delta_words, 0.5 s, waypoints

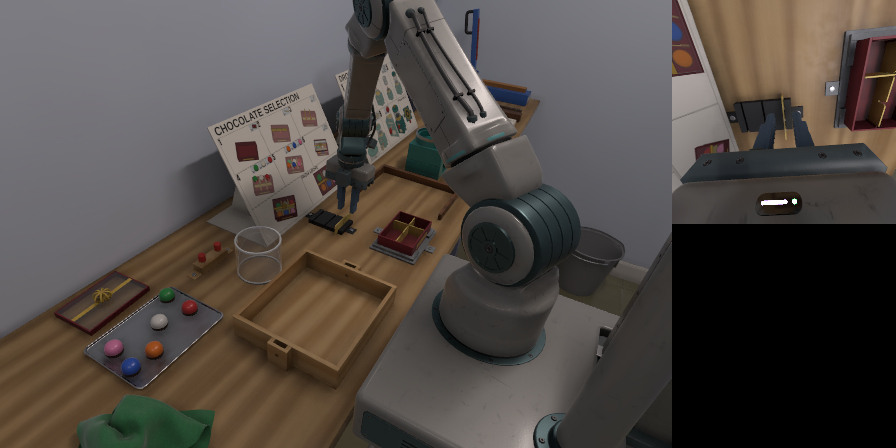R 61 575 927, 0 100 0, 86 0 -50, 24. Base. Camera 636, 3 56 83, 100 -6 0

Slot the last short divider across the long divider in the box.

R left 1 down 30 away 1 tipaway 0 B500500500
